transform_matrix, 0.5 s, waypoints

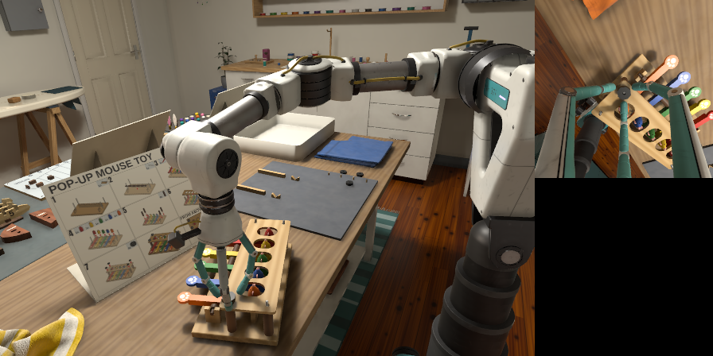R 527 212 110, 0 0 -100, 33 -94 0, 37, tips 0 -25 199, 21 12 199, -21 13 199. Base. Camera 313 690 612, 23 -87 -44, -97 -23 -4
matrix: 0.944 0.331 -0.004 0.527 0.331 -0.944 0.000 0.212 -0.004 -0.001 -1.000 0.110; gripper: 0.037; thumb: 0.000 -0.025 0.199; index: 0.021 0.012 0.199; middle: -0.021 0.013 0.199
base: 0.000 0.000 0.000

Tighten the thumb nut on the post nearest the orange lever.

matrix: -0.116 0.993 -0.002 0.527 0.993 0.116 -0.002 0.212 -0.002 -0.003 -1.000 0.110; gripper: 0.036; thumb: 0.000 -0.024 0.199
base: 0.000 0.001 0.000
